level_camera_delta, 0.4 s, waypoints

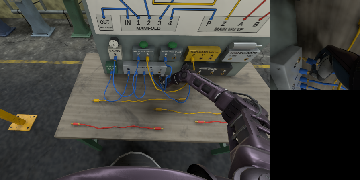R 149 579 479, -77 23 59, 17 97 -16, 3, tips 14 27 90, 15 48 92, 6 38 53, -8 34 48, -18 35 43. Base. Head 2 56. Camera 1445, 0 83 56, 100 0 0

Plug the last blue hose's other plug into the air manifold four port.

R493497507500500500497t504525483i506477482m500500500r500500500l500500500 B500500500
